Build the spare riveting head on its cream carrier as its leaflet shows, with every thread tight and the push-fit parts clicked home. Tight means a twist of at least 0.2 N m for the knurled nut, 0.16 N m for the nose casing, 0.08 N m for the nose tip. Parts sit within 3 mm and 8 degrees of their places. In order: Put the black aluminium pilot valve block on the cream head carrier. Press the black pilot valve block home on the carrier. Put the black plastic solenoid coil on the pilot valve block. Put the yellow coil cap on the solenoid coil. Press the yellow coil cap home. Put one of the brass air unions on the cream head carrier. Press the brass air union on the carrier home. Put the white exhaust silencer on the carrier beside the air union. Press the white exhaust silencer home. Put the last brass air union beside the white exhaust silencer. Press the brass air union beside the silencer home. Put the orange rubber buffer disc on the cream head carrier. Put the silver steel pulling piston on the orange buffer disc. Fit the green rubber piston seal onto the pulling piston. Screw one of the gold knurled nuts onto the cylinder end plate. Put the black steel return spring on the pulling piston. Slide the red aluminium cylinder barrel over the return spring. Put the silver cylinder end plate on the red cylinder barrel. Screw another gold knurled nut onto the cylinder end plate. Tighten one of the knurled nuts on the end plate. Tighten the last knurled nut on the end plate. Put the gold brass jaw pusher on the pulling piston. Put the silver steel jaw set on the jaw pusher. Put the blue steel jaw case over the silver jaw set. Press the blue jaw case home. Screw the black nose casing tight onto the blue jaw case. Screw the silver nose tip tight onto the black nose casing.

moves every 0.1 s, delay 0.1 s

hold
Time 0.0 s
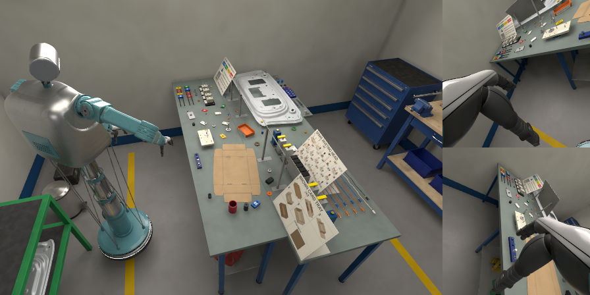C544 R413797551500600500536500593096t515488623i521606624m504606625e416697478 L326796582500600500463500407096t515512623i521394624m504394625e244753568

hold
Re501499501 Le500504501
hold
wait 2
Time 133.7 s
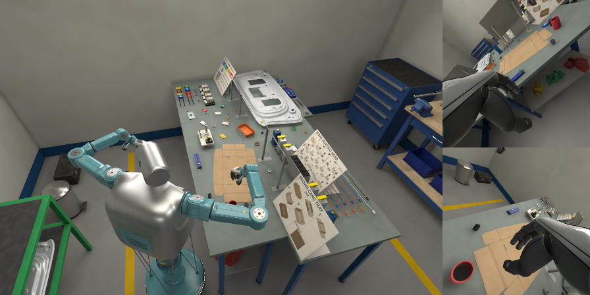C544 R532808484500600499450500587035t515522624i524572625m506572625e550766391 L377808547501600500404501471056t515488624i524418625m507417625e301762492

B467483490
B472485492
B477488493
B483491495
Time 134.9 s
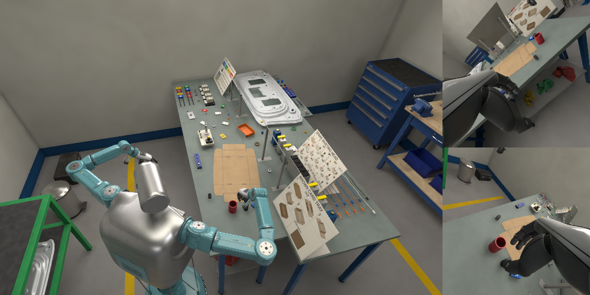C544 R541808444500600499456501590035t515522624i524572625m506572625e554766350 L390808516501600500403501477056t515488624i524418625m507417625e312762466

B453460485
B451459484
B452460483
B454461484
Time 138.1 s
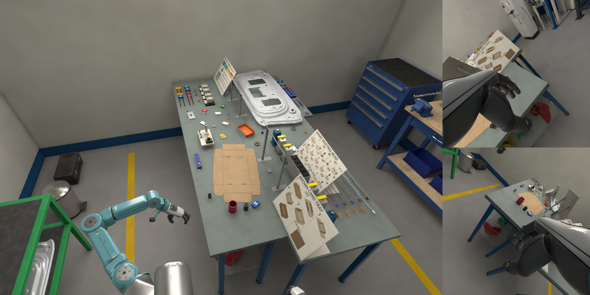C544 R584808323500600499473501596035t515522624i524572625m506572625e580766231 L449808421501600500400501496056t515488624i524418625m507417625e362762388

hold
hold
hold
R500500501
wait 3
B500499501
B501496502
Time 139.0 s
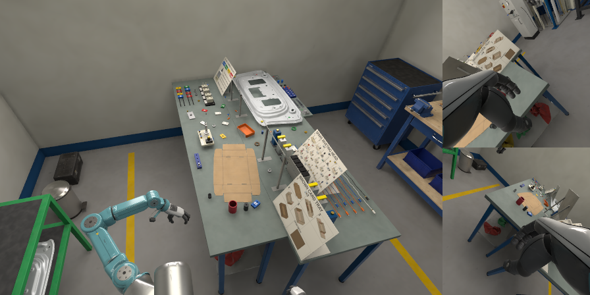C544 R584808323500600499473501596035t515522624i524572625m506572625e580766231 L449808421501600500400501496056t515488624i524418625m507417625e362762388

B501491505
L501500499 B501485508
B502479511
R501501499 B503475513
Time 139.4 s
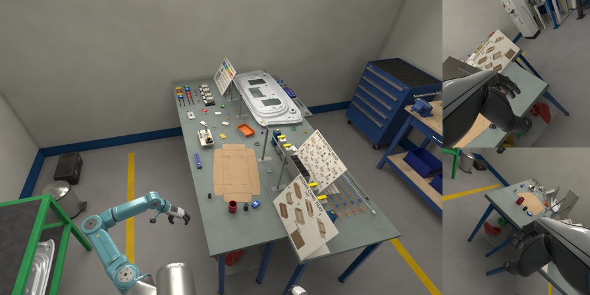C544 R587808323500600499471501596035t515522624i524572625m506572625e587766231 L450809419501600500400501494056t515488624i524418625m507417625e365762383

B503470516
B503466518
B504461521
B505457523
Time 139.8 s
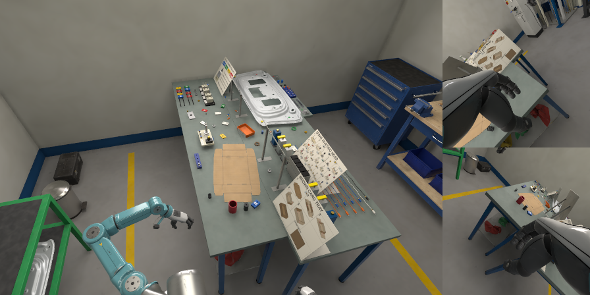C544 R598808323500600499467501594035t515522624i524572625m506572625e602766231 L456809411501600500401501489056t515488624i524418625m507417625e372762370

B506453525
B506450527
B506446529
B507442531
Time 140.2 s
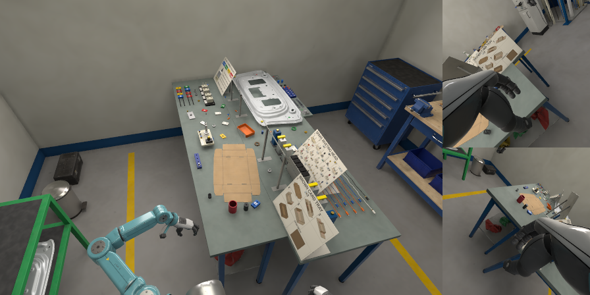C544 R613809324500600499459501591035t515522624i524572625m506572625e626766233 L465809401501600500402501481056t515488624i524418625m507417625e386762353

B507439533
B508437534
B508435535
B508432537
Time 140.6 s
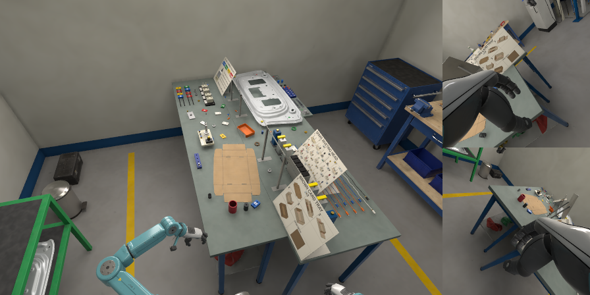C544 R633808327500600499450501587035t515522624i524572625m506572625e656766238 L477808388501600500404501471056t515488624i524418625m507417625e404762332

B508430538
B509429538
B509428539
B509427539
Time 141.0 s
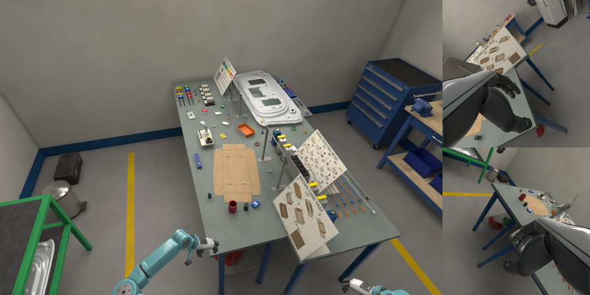C544 R655808332500600499440501580035t515522624i524572625m506572625e688766247 L493808375501600501408501460056t515488624i524418625m507417625e427762311

B509427539
B510427540
B510427540
B509427539
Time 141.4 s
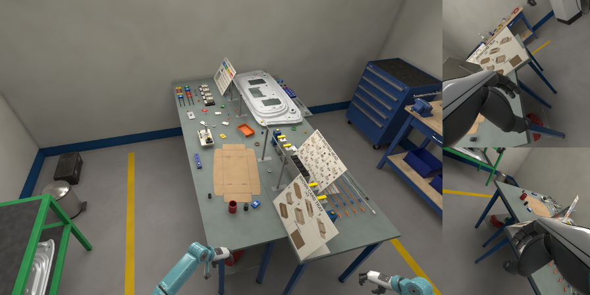C544 R677808341500600499431501572035t515522624i524572625m506572625e721766260 L511808364501600501414501449056t515488624i524418625m507417625e453762292

B508429538
B508430537
B509432537
B509434536
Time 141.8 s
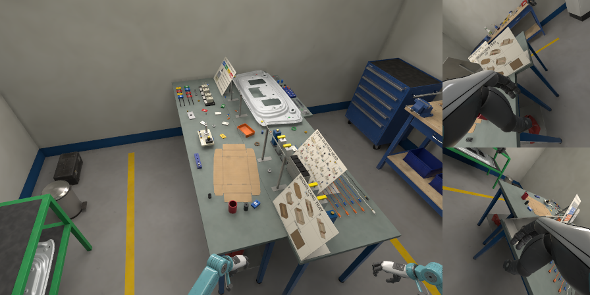C544 R698808352500600499423501564035t515522624i524572625m506572625e750766277 L530808355501600501420501440056t515488624i524418625m507417625e481762277

B508436534
B507439533
B506442531
B506445529
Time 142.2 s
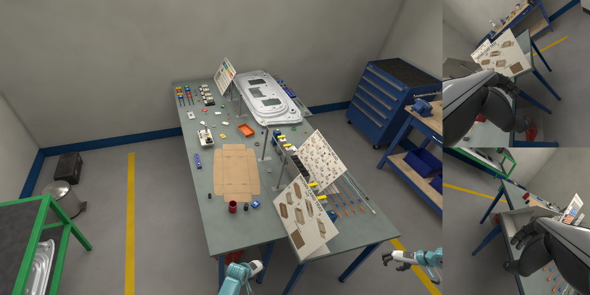C544 R714809364500600499417501555035t515522624i524572625m506572625e774766294 L548808350500600501427501432056t515488624i524418625m507417625e506762267

B506449528
B506453526
B505456523
B504460521
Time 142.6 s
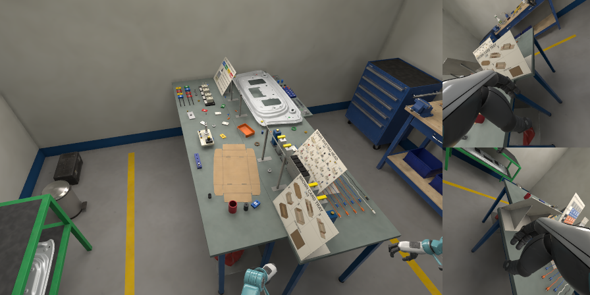C544 R727809375500600499412501548035t515522624i524572625m506572625e791766309 L562808347500600501433501426056t515488624i524418625m507417625e526762261

B504465519
B503470516
B502475514
B502480511
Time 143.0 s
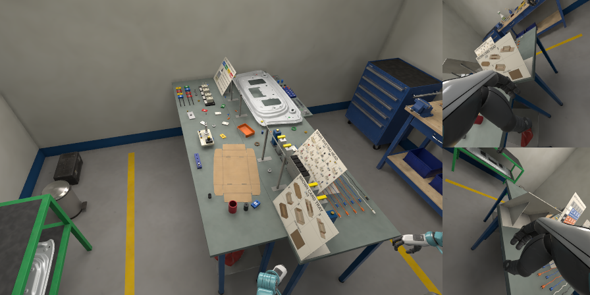C544 R735809382500600499410501544035t515522624i524572625m506572625e801766319 L571809345500600501437501422056t515488624i524418625m507417625e540762258

B502484509
B501489506
B500494503
B500497501
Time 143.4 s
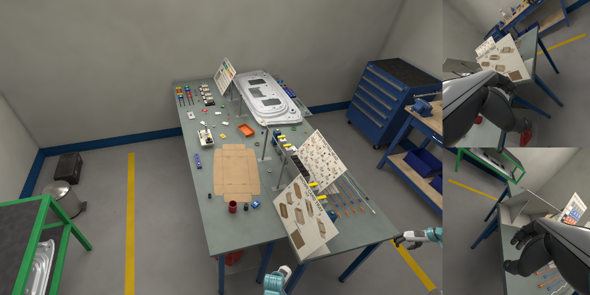C544 R738809386500600499409501541035t515522624i524572625m506572625e805766323 L576808345500600501439501421056t515488624i524418625m507417625e545762257

B500496502
B499491505
B499485508
R502500500 B499479511
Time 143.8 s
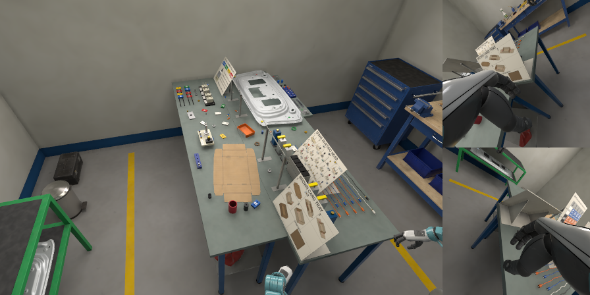C544 R738808387500600499409501540035t515522624i524572625m506572625e808766326 L577809344501600501440501420056t515488624i524418625m507417625e548762256

B499474514
B499470516
B498466518
B498461521
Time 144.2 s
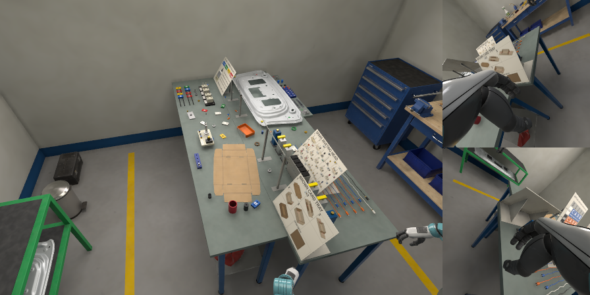C544 R745808392500600499407501536035t515522624i524572625m506572625e818766334 L585809342500600501444501417056t515488624i524418625m507417625e562762252

B498456524
B498452526
B498449527
B498446529
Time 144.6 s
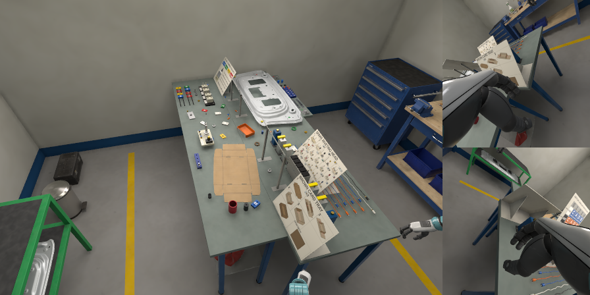C544 R756808401500600499404501528035t515522624i524572625m506572625e832766349 L601809338500600501451501413056t515488624i524418625m507417625e583762247

B498442531
B498439533
B498436534
B498434536
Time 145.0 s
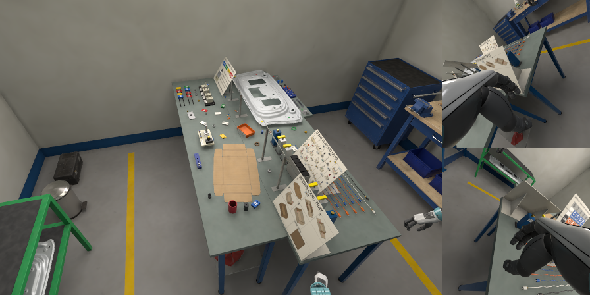C544 R767808412501600499402501520035t515522624i524572625m506572625e849766370 L618809336500600501458501409056t515488624i524418625m507417625e611762243

B498431537
B498430538
B497428538
B497427539
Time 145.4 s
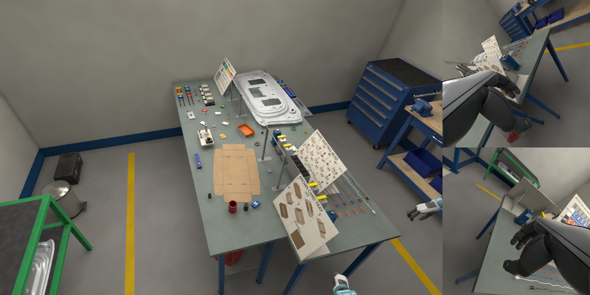C544 R779808428501600499400501509035t515522624i524572625m506572625e866766396 L640808335500600501469501405056t515488624i524418625m507417625e645762243

B498427539
B498427539
B498426539
B498426540
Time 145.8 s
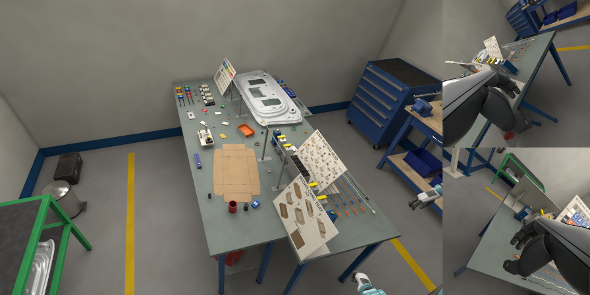C544 R790808447501600499400501497035t515522624i524572625m506572625e880766425 L663809338500600501481501402056t515488624i524418625m507417625e679762246

B498427539
B498429538
B498431538
B498432537
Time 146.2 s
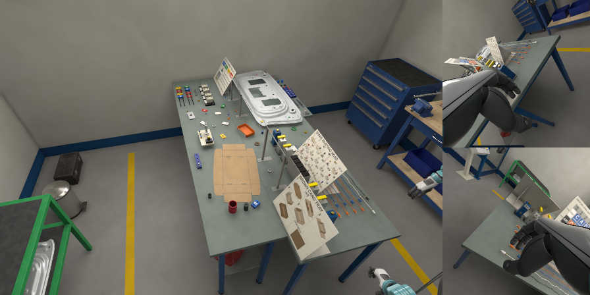C544 R799808466501600499401501485035t515522624i524572625m506572625e891766455 L686808343500600501493501400056t515488624i524418625m507417625e712762253

B498434535
B498436534
B498439533
B498442531
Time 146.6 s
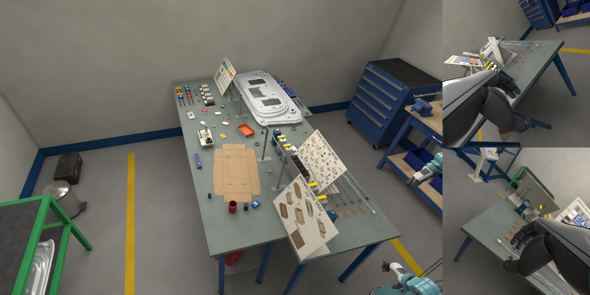C544 R805808484501600500403501474035t515522624i524572625m506572625e897766482 L705808349500600501503501400056t515488624i524418625m507417625e741762263

B498446529
B498450527
B498453525
B498457523
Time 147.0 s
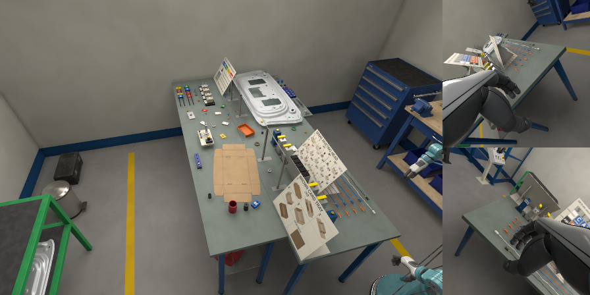C544 R808808499501600500406501466035t515522624i524572625m506572625e900766505 L721808356500600501512501401056t515488624i524418625m507417625e763762273

B498462521
B498467518
B498471516
B499475513
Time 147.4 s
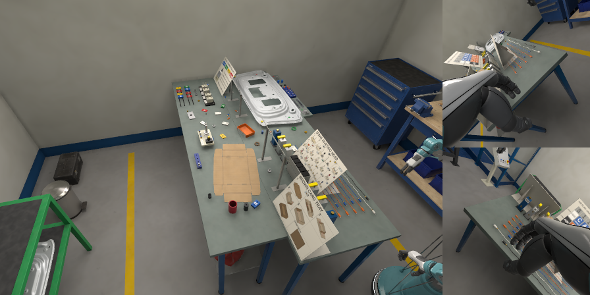C544 R809808510501600500408501460035t515522624i524572625m506572625e901766520 L731808362500600501518501402056t515488624i524418625m507417625e777762281

B499480510
B499486508
B499491505
hold
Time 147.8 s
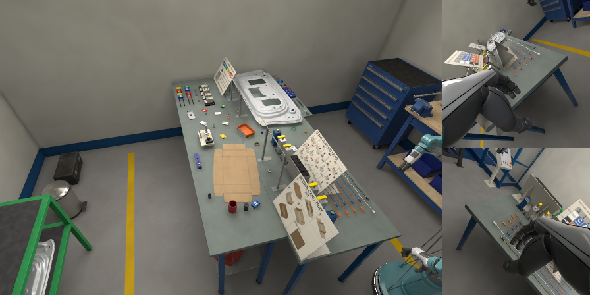C544 R810809515501600500410500457035t515522624i524572625m506572625e901766527 L736808365500600501521501402056t515488624i524418625m507417625e783762285

B500498501
B501496502
B502492503
B503488503
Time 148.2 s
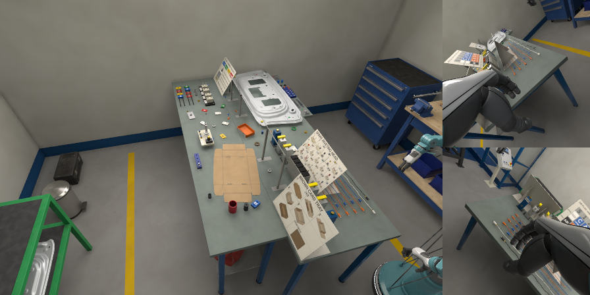C544 R809808516501600500410501457035t515522624i524572625m506572625e901766529 L737809365500600501522501402056t515488624i524418625m507417625e784762286

B504484504
B505481506
B506478507
B507474508
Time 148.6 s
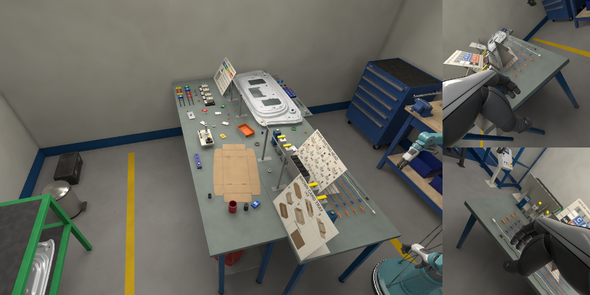C544 R809808524501600500411501455035t515522624i524572625m506572625e900766537 L739809372500600501523501403056t515488624i524418625m507417625e788762293

B508470509
B509467510
B510465511
B510462512
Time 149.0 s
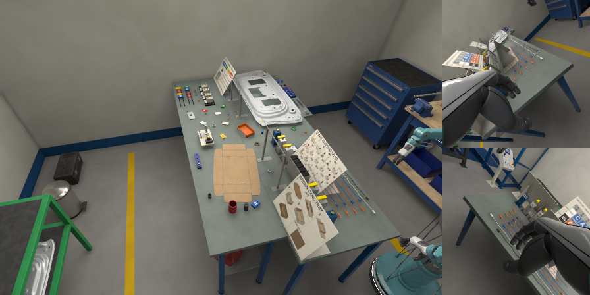C544 R808808535501600500412501453035t515522624i524572625m506572625e898766553 L742808381500600501526501403056t515488624i524418625m507417625e794762305

B511459513
B512455514
B513453515
B514450516
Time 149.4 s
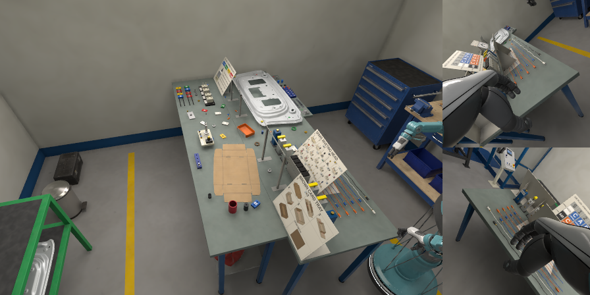C544 R806808551501600500414501449035t515522624i524572625m506572625e895766574 L746809395500600501530501405056t515488624i524418625m507417625e801762322

B515447516
B515445517
B515443518
B516441519
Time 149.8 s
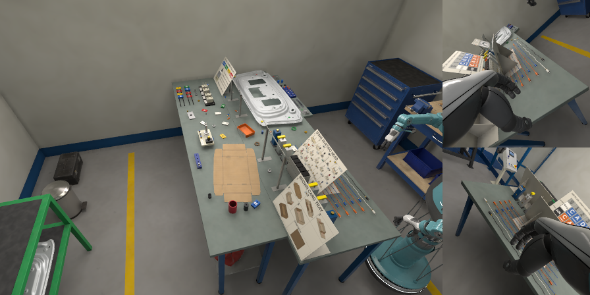C544 R802808572501600500416501445035t515522624i524572625m506572625e890766600 L751809413500600501535501406056t515488624i524418625m507417625e810762343

B517439519
B518437520
B518435520
B518433521
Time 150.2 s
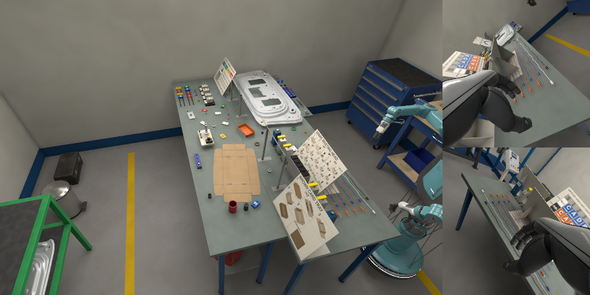C544 R797808596501600500420501440035t515522624i524572625m506572625e883766629 L755809434499600501540501408056t515488624i524418625m507417625e818762368

B519432521
B520431521
B520430522
B520429522
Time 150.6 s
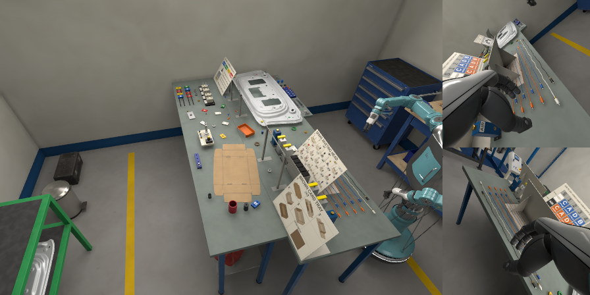C544 R789808622501600500424501435035t515522624i524572625m506572625e873766661 L758809458499600501546501411056t515488624i524418625m507417625e825762396

B520429522
B520428523
B520428523
B520427523
